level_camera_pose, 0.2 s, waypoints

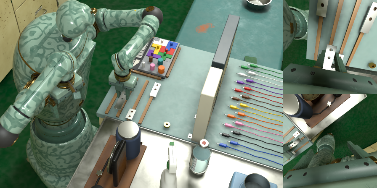R -233 1092 892, 0 100 0, -68 0 -74, 110. L -49 1293 1113, 1 100 0, 94 -1 -35, 29. Base. Camera 1359, 2 75 66, 100 -2 0
R442773473500600500432500426110 L488823528501600500594499465029 B500500500

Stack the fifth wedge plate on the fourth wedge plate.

L488817529501600500594500465000
